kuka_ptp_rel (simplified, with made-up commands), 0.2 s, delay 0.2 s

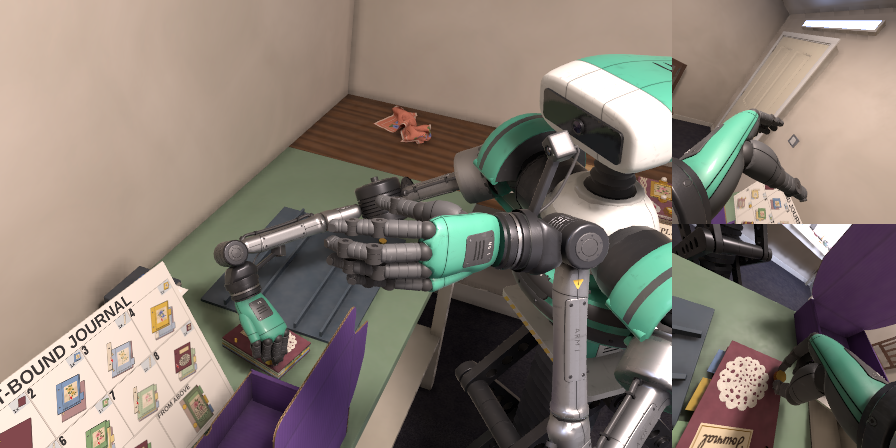R joints 58 30 -49 56 90 -94 -101, 518 -195 41, 1 0 -100, -45 89 0, 6, tips 15 32 124, 16 61 126, 7 44 72, -10 40 64, -21 39 58. L joints 59 30 -7 131 24 -84 99, 500 180 610, 73 -67 -11, -68 -70 -22, 96, tips 15 12 123, 21 -106 124, 4 -106 125, -13 -107 122, -28 -104 102. Torso joints 292. Base. Camera 708 705 979, -27 -79 -56, -96 28 6

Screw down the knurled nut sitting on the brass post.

R: PTP_REL {A1 -6.41, A2 6.96, A3 1.18, A4 12.67, A5 -2.61, A6 14.08, A7 22.25}
R: GRIP(0.0)
R: SET_middle({middle_x 0.0, middle_y 0.1, middle_z -1.5})
R: SET_ring({ring_x 0.1, ring_y -0.1, ring_z -1.6})
L: PTP_REL {A1 0.13, A2 0.00, A3 0.02, A4 -0.05, A5 0.06, A6 -0.05, A7 -0.02}
